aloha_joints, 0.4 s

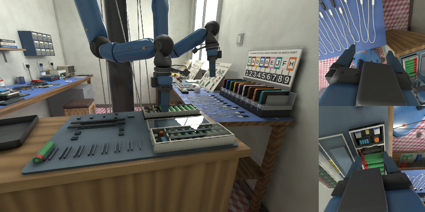R joints -30 12 85 0 -97 138, 453 -1 909, 0 0 -100, -95 32 0, 64. L joints 26 -6 123 0 -109 15, 379 360 1008, 13 6 -99, 65 -76 4, 94. Torso joints 816. Base. Camera 926 -296 1102, -81 48 -33, 51 86 1
[0.453, -0.100, 2.149, 0.006, -1.902, 0.261, 1.00, -0.521, 0.204, 1.485, 0.002, -1.686, 2.415, 0.68, 0.816, 0.000, 0.000, 0.000]

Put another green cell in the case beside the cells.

[0.452, -0.100, 2.149, 0.005, -1.902, 0.261, 1.00, -0.521, 0.204, 1.483, 0.002, -1.684, 2.415, 0.84, 0.816, 0.000, 0.000, 0.000]
